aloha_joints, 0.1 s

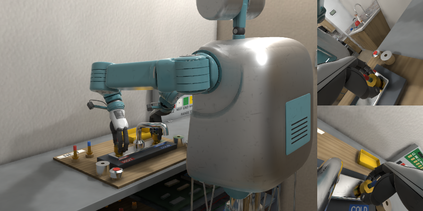R joints 82 17 -101 110 42 -102 123, 440 -62 71, 0 0 -100, 88 -47 0, 35, tips 15 20 124, 24 70 125, 7 70 125. L joints 90 12 -107 63 112 -103 -150, 445 141 71, 0 0 -100, 94 -35 0, 34, tips 15 -22 125, 24 -71 125, 7 -71 125. Torso joints 354. Base. Camera -545 1053 546, 64 -73 -23, -75 -66 0
[1.565, 0.216, -1.876, 1.107, 1.955, -1.799, -2.618, 0.35, 0.015, -0.022, 0.125, 0.024, -0.071, 0.125, 0.007, -0.071, 0.125, 1.430, 0.293, -1.762, 1.916, 0.735, -1.774, 2.149, 0.36, 0.015, 0.020, 0.124, 0.024, 0.070, 0.125, 0.007, 0.070, 0.125, 0.354, 0.000, 0.000, 0.000]

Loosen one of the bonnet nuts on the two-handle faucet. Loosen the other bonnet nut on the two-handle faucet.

[1.563, 0.220, -1.871, 1.104, 1.963, -1.796, -2.600, 0.30, 0.015, -0.027, 0.123, 0.024, -0.069, 0.125, 0.007, -0.069, 0.125, 1.434, 0.302, -1.767, 1.926, 0.728, -1.759, 2.131, 0.35, 0.015, 0.020, 0.124, 0.024, 0.067, 0.125, 0.007, 0.071, 0.125, 0.354, 0.000, 0.000, 0.000]
